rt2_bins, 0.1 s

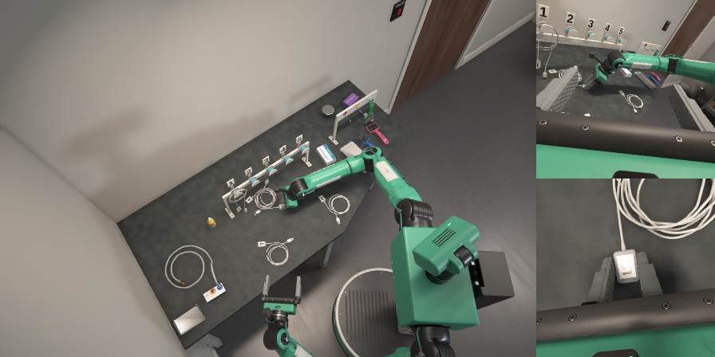R 603 -449 816, 42 8 -90, 19 -98 0, 27. L 571 16 1188, -7 -99 -7, -96 5 26, 110. Camera 524 325 2578, 8 -47 -88, -100 -6 -6

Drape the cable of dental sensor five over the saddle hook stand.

0 128 128 128 128 128 128 198 128 128 128 128 128 128 0
